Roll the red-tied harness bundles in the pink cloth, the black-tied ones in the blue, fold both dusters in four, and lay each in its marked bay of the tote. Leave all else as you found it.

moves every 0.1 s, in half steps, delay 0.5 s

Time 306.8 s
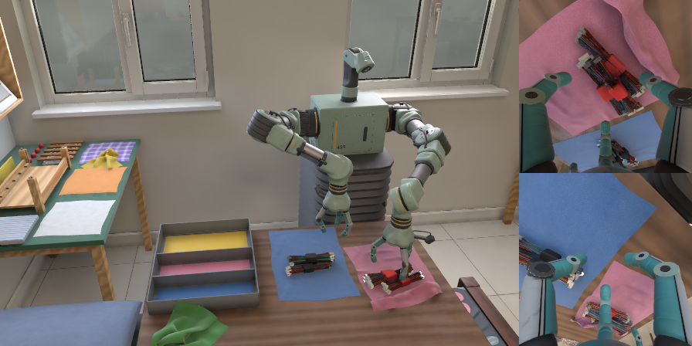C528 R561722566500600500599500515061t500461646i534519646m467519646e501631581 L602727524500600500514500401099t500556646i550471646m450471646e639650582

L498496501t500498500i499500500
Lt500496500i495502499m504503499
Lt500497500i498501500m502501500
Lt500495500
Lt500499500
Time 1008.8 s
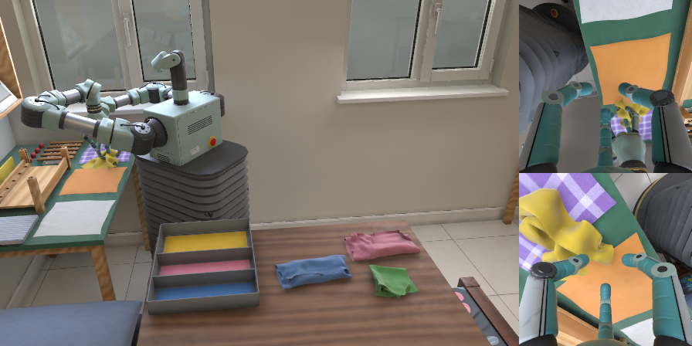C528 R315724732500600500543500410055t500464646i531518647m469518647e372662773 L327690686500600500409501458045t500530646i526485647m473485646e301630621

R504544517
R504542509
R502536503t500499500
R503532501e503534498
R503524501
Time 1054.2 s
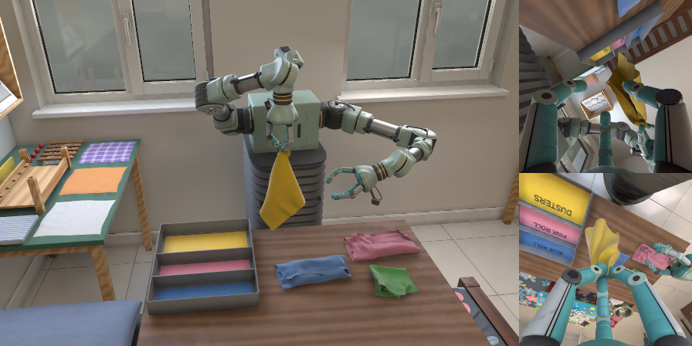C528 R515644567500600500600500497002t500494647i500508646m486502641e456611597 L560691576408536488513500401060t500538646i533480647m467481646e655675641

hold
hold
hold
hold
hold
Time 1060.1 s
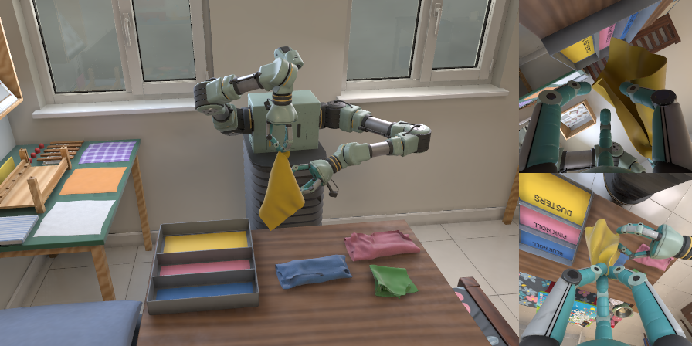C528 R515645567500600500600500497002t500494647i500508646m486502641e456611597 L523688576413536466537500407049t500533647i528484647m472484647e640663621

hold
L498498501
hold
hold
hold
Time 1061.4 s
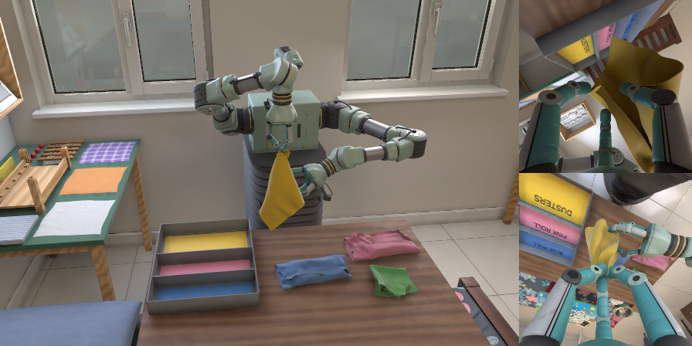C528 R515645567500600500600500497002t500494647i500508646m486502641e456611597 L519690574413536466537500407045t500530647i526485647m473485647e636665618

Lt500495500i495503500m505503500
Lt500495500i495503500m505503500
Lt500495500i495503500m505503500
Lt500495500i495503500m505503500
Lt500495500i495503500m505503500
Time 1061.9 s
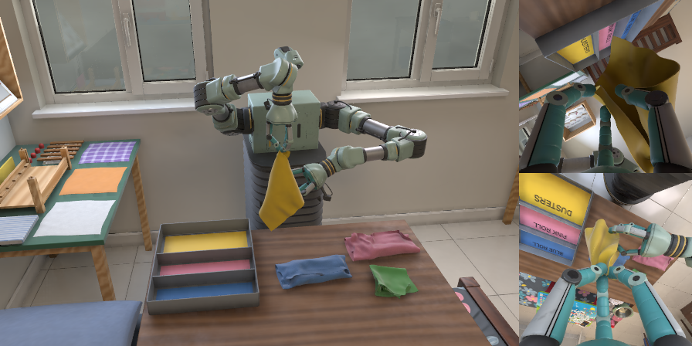C528 R515645567500600500600500497002t500494647i500508646m486502641e456611597 L519690574413536466537500407031t500523647i520488647m480488647e636665618

Lt500495500i495503500m505503500
Lt500495500i495503500m505503500
Lt500495500i495503500m505503500
Lt500495500i495503500m505503500
Lt500495499i494503499m505503499
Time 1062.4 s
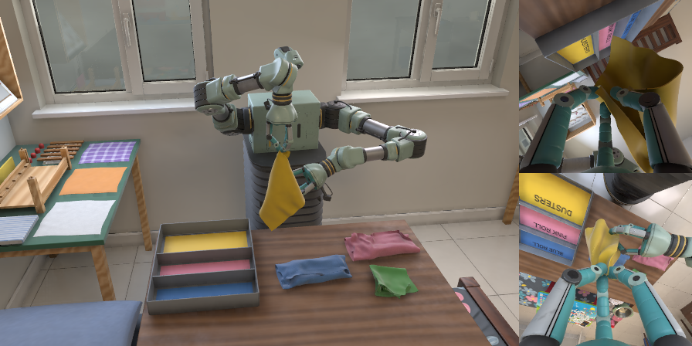C528 R515645567500600500600500497002t500494647i500508646m486502641e456611597 L519690574413536466537500407013t500515647i512493647m487492647e636665618

L498498504t500494499i494504499m506504499
Lt500496499i494505499m506504499
Lt500498499i493505499m506505499
Lt500493497i493505496m506505496
Lt500487494i487509491m512508492
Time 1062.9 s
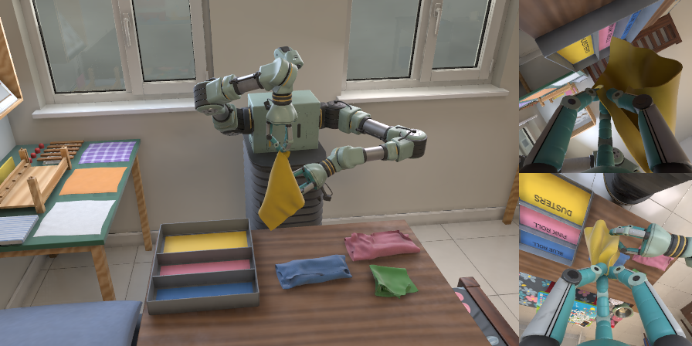C528 R515645567500600500600500497002t500494647i500508646m486502641e456611597 L519690574413536466537500407002t500510648i507495648m493495648e636665618

Lt500482491i482511486m517510487
Li481513486m518512487
Lt500483491
hold
hold
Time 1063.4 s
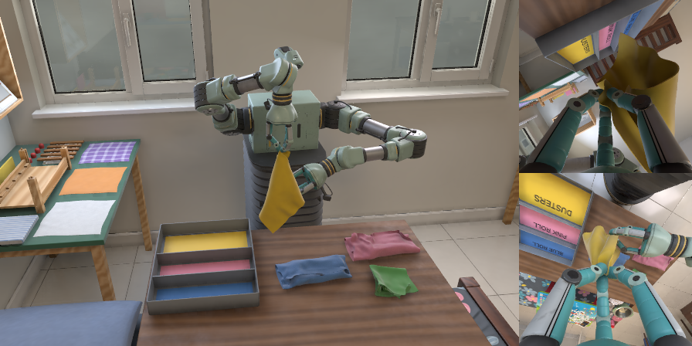C528 R515645567500600500600500497002t500494647i500508646m486502641e456611597 L519690574413536466537500407000t500510648i506495649m495496648e636665618

hold
hold
hold
hold
hold
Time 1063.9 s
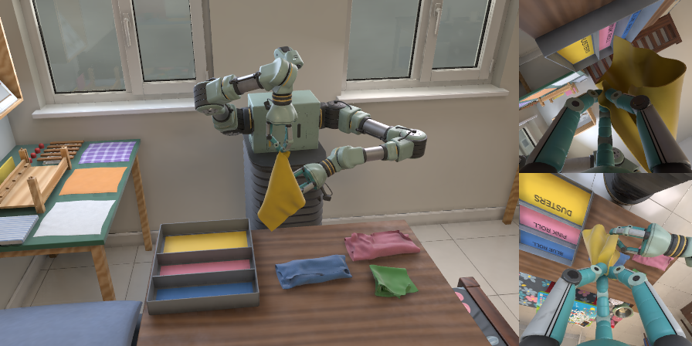C528 R515645567500600500600500497002t500494647i500508646m486502641e456611597 L519690574413536466537500407000t500509648i505495649m495496648e636665618

hold
hold
hold
hold
hold
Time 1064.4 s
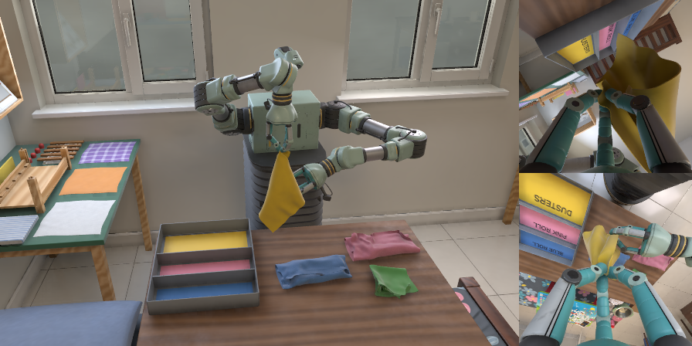C528 R515645567500600500600500497002t500494647i500508646m486502641e456611597 L519690574413536466537500407000t500509648i505495649m495496648e636665618

hold
hold
hold
hold
hold
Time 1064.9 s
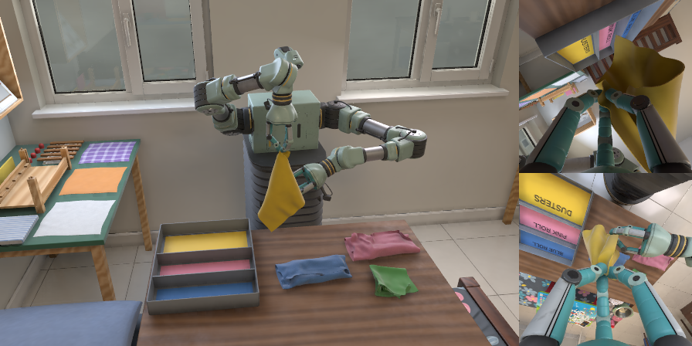C528 R515645567500600500600500497002t500494647i500508646m486502641e456611597 L519690574413536466537500407000t500509648i505495649m495496648e636665618

hold
hold
hold
hold
hold
hold
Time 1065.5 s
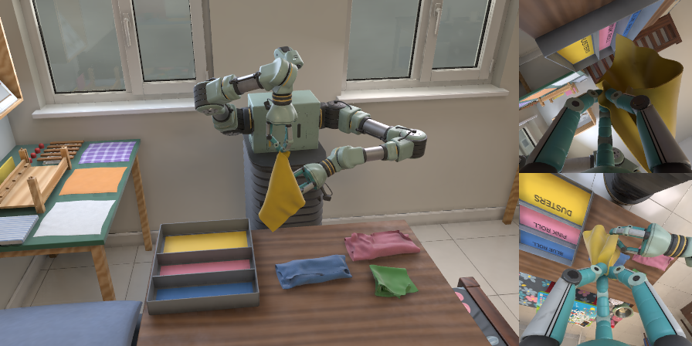C528 R515645567500600500600500497002t500494647i500508646m486502641e456611597 L519690574413536466537500407000t500509648i505495649m495496648e636665618

R498498504500502500500 L507498503501502494500
R497500502500504500500 L518496503502502489500
R495504503500508500500 L533494503507504481500
R494506502500510500500 L544490502510506475500e507394515
R494508502500514500500 L550488501511506469500e504392517
R494508502500514500500 L555484500512506466500
R492508503500514500500 L553484502511506465500
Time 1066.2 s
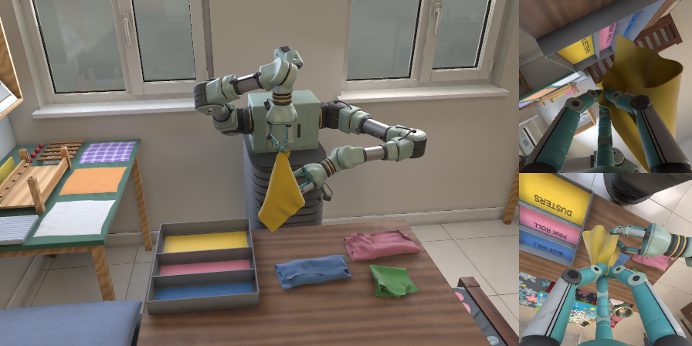C528 R514645567500600500600500496002t500494647i500508646m486502641e456611597 L521690574414539467536500407000t500509648i505495649m495496648e637663618

R492508503500514500500 L550482504512508466500
R492508503500514500500 L547478503512508466500
R491508501500516500500 L546474501511508465500
R491508501500514500500i474477474 L546470501511508465500
R491508501500516500500 L543466501511508465500
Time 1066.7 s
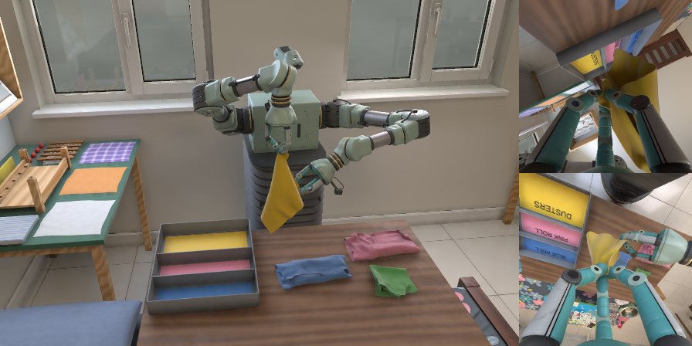C528 R514647567500600500599500489002t500494647i500508646m486502641e454613596 L530689574422556472533500406000t500509648i505495649m495496648e638645621

R492508503498514501500e496518491 L540464500511508465500
R492508503498514501500 L538462500511508465500
R492508503498514501500 L535460499510508463500
R492508503500514500500 L533458500508506464500
R491508501500514500500 L531456499508506464500
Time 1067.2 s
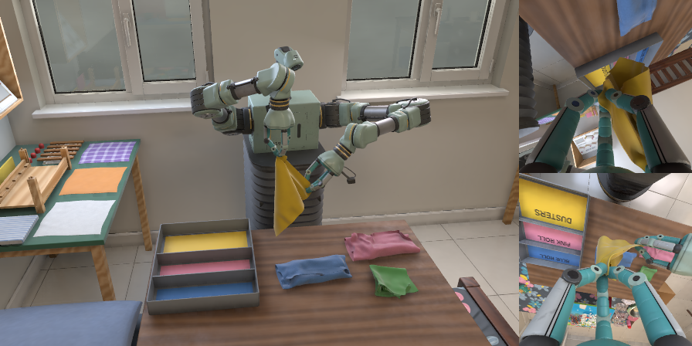C528 R512649567500600500598500479002t500494647i500508646m486502641e453615595 L540685574435574481528500404000t500509648i505495649m495496648e637636623

R491508501500516500500 L529454501508506464500
R491508501500516500500 L525450498508508464500
R491508501500516500500 L522448498508508464500
R491508501500514500500 L517448496507508462500
R491508501500514500500m520495489 L511448498507506462500
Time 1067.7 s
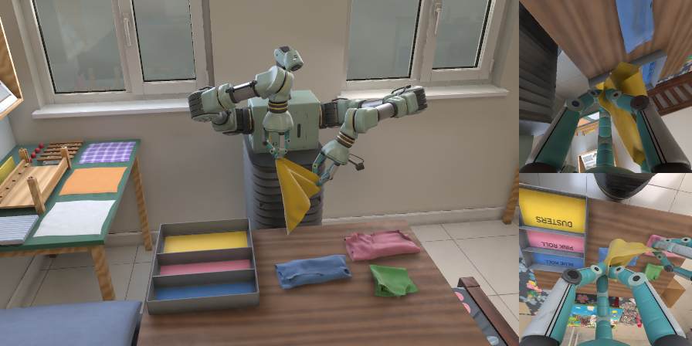C528 R511651567500600500595500469002t500494647i500509646m486502641e451618594 L548677574456589489523500403000t500509648i505495649m495496648e630624624

R492510503500514500500 L507448496505506463500
R492510503500514500500 L505446497505506463500
R492510503498514501500 L504444495505506463500
R493508500498514501500 L502446496505508463500
R493506500498512501500 L501452497504506469500
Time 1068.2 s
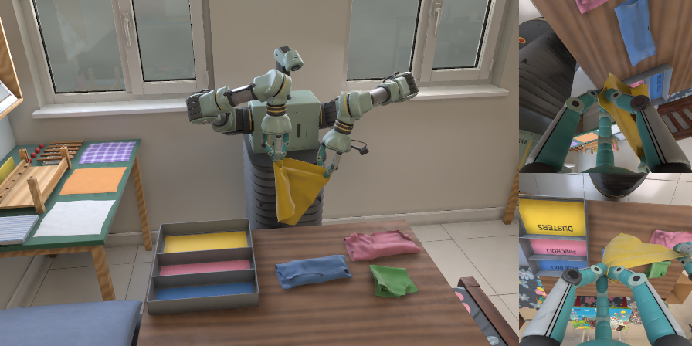C528 R510653566500600500592500461003t500494646i500509646m486501641e450620593 L552669573475597496518500402000t500509648i505495649m495496648e619611623

R494504502500510500500 L502460499504504476500
L503474501502502485500
hold
hold
L501498502
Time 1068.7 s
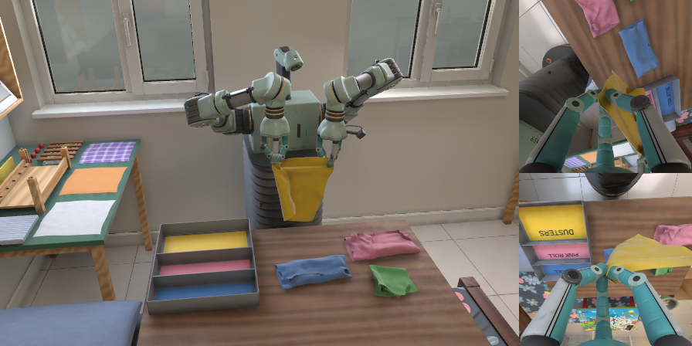C528 R509655566500600500588499452003t500495646i500509646m486501641e449622592 L553659572498600500513500401000t500509648i505495649m495496648e603601624

L501498502
hold
hold
hold
hold
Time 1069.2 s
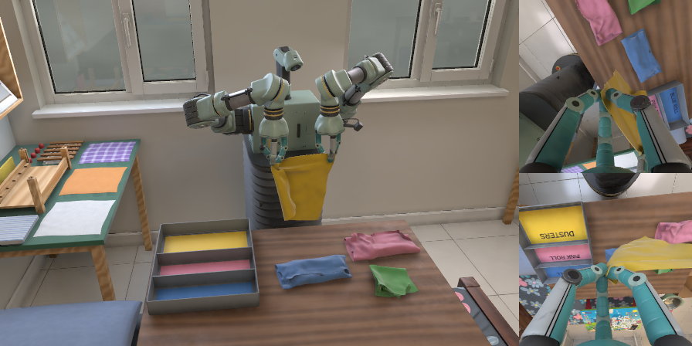C528 R508656566501600500587499450003t500495646i500509646m486501641e448623592 L554656572505600501513501401000t500509648i505495649m495496648e598599624

hold
hold
hold
hold
hold
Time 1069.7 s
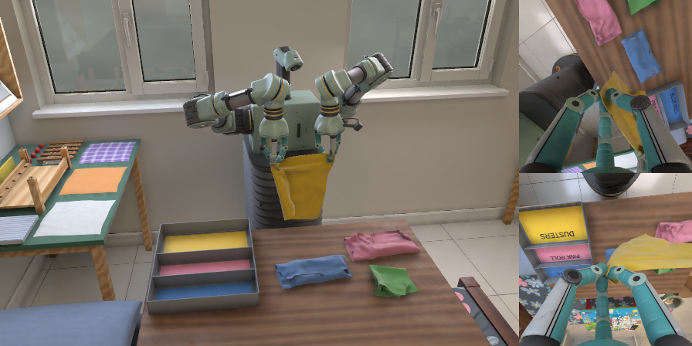C528 R508656566501600500587499450003t500495646i500509646m486501641e448623592 L553656572505600501513500401000t500509648i506495649m495496648e597598624

hold
hold
hold
hold
hold
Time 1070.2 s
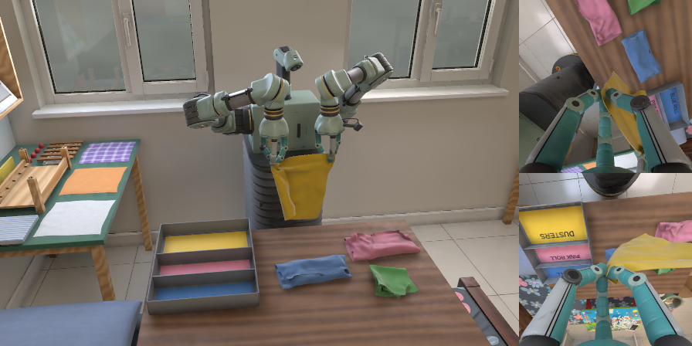C528 R508656566501600500587499450003t500495646i500509646m486501641e448623592 L553656572505600501513500401000t500509648i506495649m495496648e597598624

hold
hold
hold
hold
hold
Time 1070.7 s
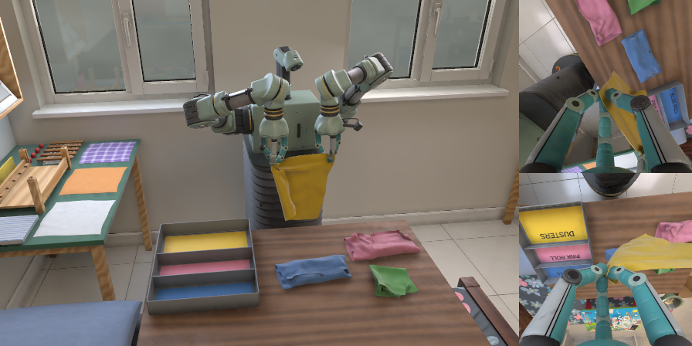C528 R508656566501600500587499450003t500495646i500509646m486501641e448623592 L553656572505600501513500401000t500509648i506495649m495496648e597598624

hold
hold
hold
hold
hold
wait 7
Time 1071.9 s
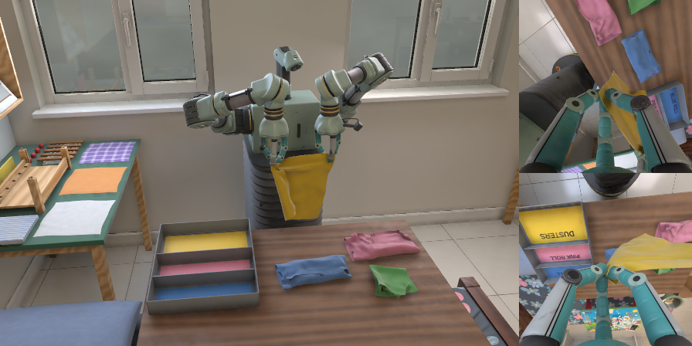C528 R508656566501600500587499450003t500495646i500509646m486501641e448623592 L553656572505600501513500401000t500509648i506495649m495496648e597598624

hold
hold
hold
hold
hold
hold
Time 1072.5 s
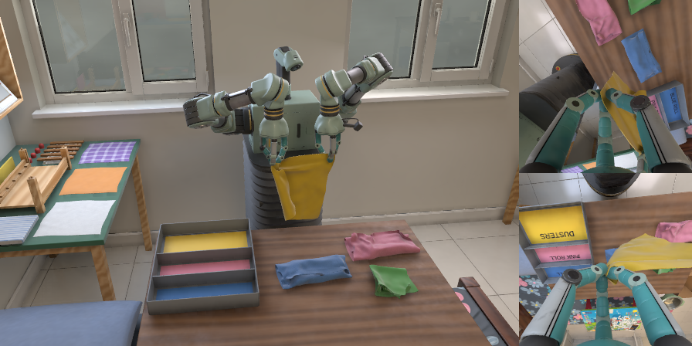C528 R508656566501600500587499450003t500495646i500509646m486501641e448623592 L553656572505600501513500401000t500509648i506495649m495496648e597598624

hold
hold
hold
hold
hold
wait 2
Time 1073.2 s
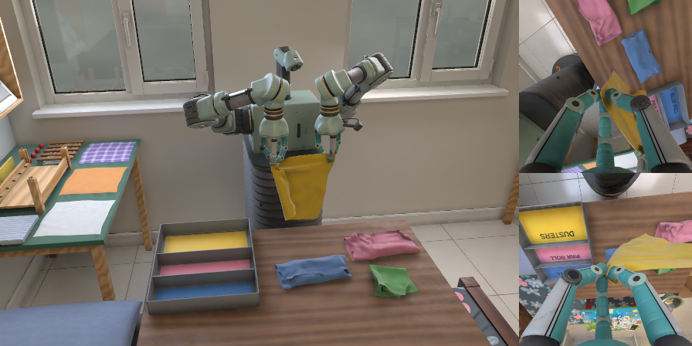C528 R508656566501600500587499450003t500495646i500509646m486501641e448623592 L553656572505600501513500401000t500509648i506495649m495496648e597598624

hold
hold
hold
hold
hold
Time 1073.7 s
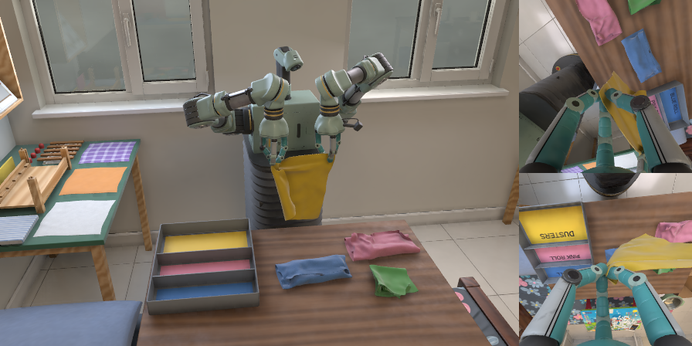C528 R508656566501600500587499450003t500495646i500509646m486501641e448623592 L553656572505600501513500401000t500509648i506495649m495496648e597598624

hold
hold
hold
hold
hold
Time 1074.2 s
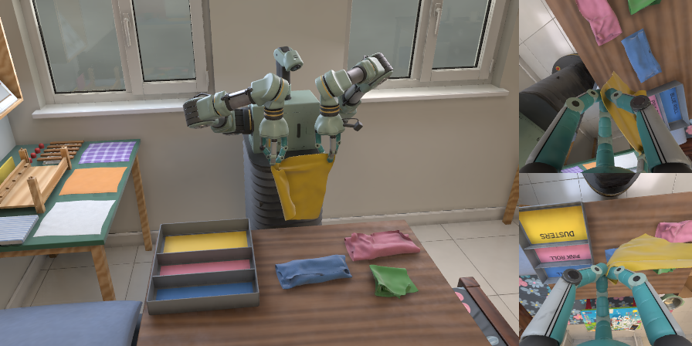C528 R508656566501600500587499450003t500495646i500509646m486501641e448623592 L553656572505600501513500401000t500509648i506495649m495496648e597598624

hold
hold
hold
hold
hold
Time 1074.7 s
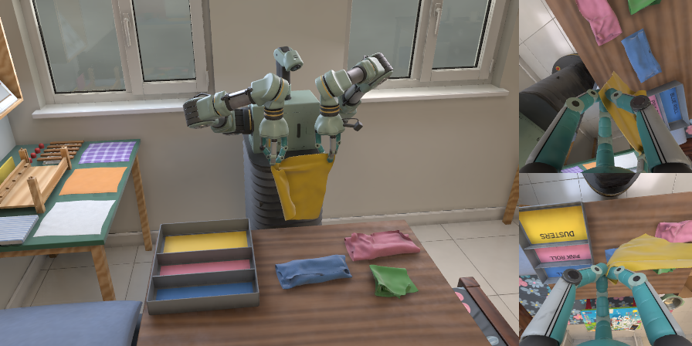C528 R508656566501600500587499450003t500495646i500509646m486501641e448623592 L553656572505600501513500401000t500509648i506495649m495496648e597598624

hold
hold
hold
hold
hold
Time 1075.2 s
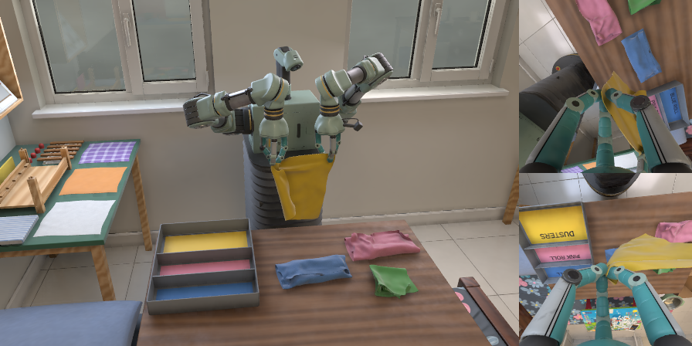C528 R508656566501600500587499450003t500495646i500509646m486501641e448623592 L553656572505600501513500401000t500509648i506495649m495496648e597598624

hold
hold
hold
hold
Rt500516489i482481482m515498493
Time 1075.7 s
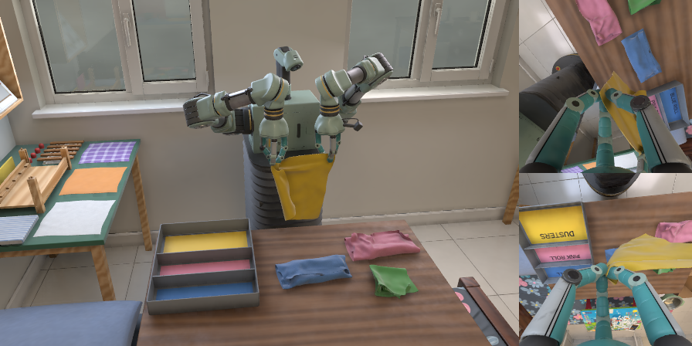C528 R508656566501600500587499450003t500495646i500509646m486501641e448623592 L553656572505600501513500401000t500509648i506495649m495496648e597598624

Rt500495497i504493495m501506501
Rt500477500i524505500m488514505
Ri529508501m485516506
R499498503t500476501i528511502m485513505
Rt500489501i514506501m492505502
Rt500495500i504502500m498501500
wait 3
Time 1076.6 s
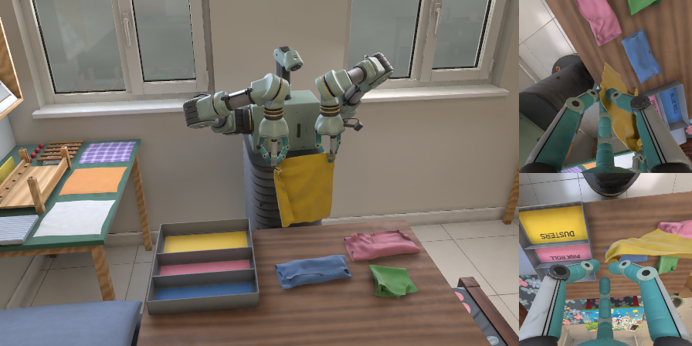C528 R508656566500600500587500450042t500472646i525515646m474516647e448623592 L554656572505600501513500401000t500509648i506495649m495496648e598598624

hold
hold
hold
R504498502
hold
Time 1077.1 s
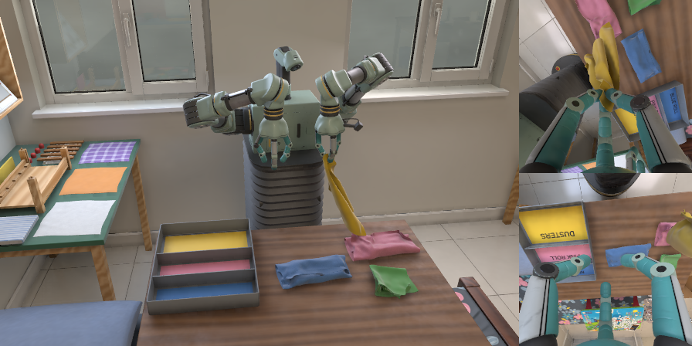C528 R508656566500600500587500450050t500467646i529517646m472517647e448623592 L554656572505600501513500401000t500509648i506495649m495496648e598599624

hold
hold
hold
hold
hold
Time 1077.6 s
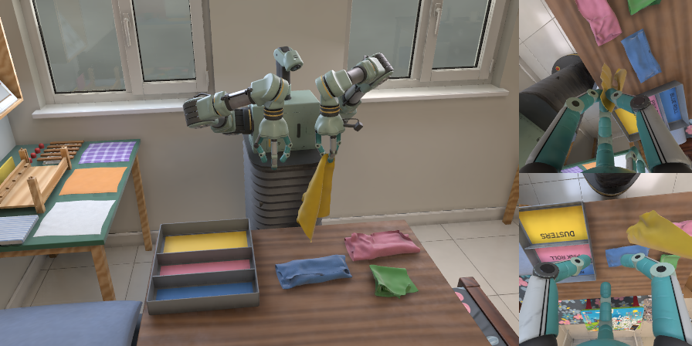C528 R508656566500600500587500450050t500467646i529517646m472517647e448623592 L554656572505600501513500401000t500509648i506495649m495496648e598599624

hold
R495494503500494500500 L499496503
R489490502500486500500 L498494504499500503500
R479486501500472500500 L497490502499500506500
R473484498500462500500 L494488502
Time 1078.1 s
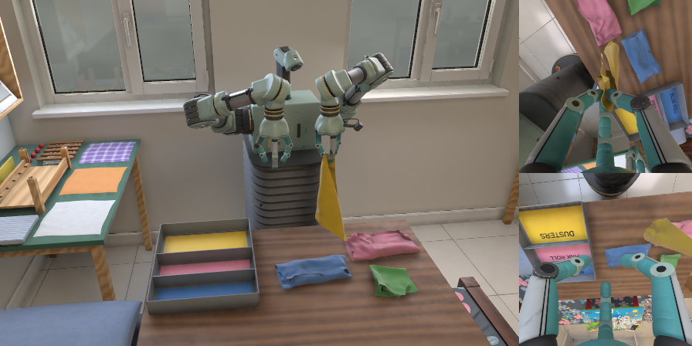C528 R508656566500600500587500450050t500467646i529517646m472517647e448623592 L554656572505600501513500401000t500509648i506495649m495496648e598599624

R471486499500454500500 L494486502499500506500
R473488498500452500500 L492486503499500506500
R477494501497452495500 L492486503499500506500
R482498502495452492500 L492486503
R485502502493454485500 L494486502
